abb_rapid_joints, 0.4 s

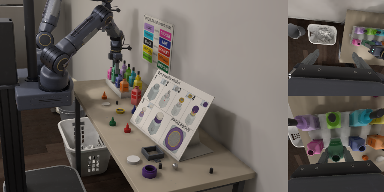R joints -30 63 11 72 -30 61 54, 484 109 954, 0 0 -100, 0 -100 0, 43. L joints 1 22 -10 74 -16 81 -9, 494 359 1153, 0 0 -100, 0 -100 0, 110. Torso joints 584. Base. Camera -199 -1847 1582, 39 85 -36, 92 -39 6
T_ROB_R: MoveAbsJ [-29.7,63.2,11.2,72.2,-30.3,61.3,54.2], vmax, fine, tool0;
T_ROB_R: g_MoveTo 43.3;
T_ROB_L: MoveAbsJ [1.3,22.1,-10.2,74.1,-16.1,80.7,-8.5], vmax, fine, tool0;
T_ROB_L: g_MoveTo 110.0;
Set_torso [583.8];
Set_base [0.0,0.0,0.0];

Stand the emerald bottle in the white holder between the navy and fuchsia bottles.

T_ROB_R: MoveAbsJ [-29.4,65.6,10.3,72.6,-30.9,58.4,54.7], vmax, fine, tool0;
T_ROB_R: g_MoveTo 39.5;
T_ROB_L: MoveAbsJ [1.4,22.1,-10.2,74.0,-16.1,80.7,-8.6], vmax, fine, tool0;
Set_base [0.0,0.1,0.0];
